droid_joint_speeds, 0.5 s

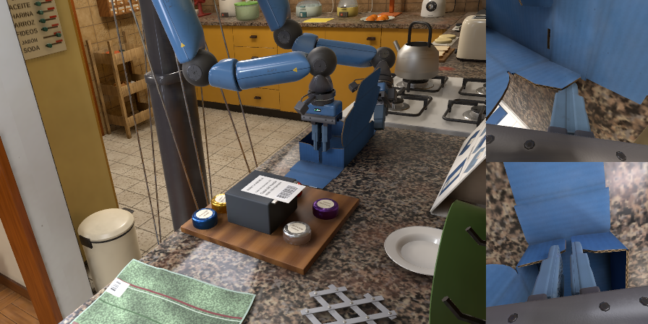R joints -18 10 89 0 -98 -72, 475 -86 60, 0 0 -100, -100 -1 0, 14. L joints 13 15 67 40 -81 -19, 547 176 31, 18 -62 -77, 5 78 -62, 0. Torso joints 841. Base. Camera 921 -1085 542, -52 74 -43, 83 55 -8

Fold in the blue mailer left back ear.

[0.00, 0.00, -0.01, 0.00, 0.00, 0.00, 0.83, -0.31, -0.47, 0.68, -0.33, 0.20, 0.37, 0.99, 0.000, 0.000, 0.000, 0.000]
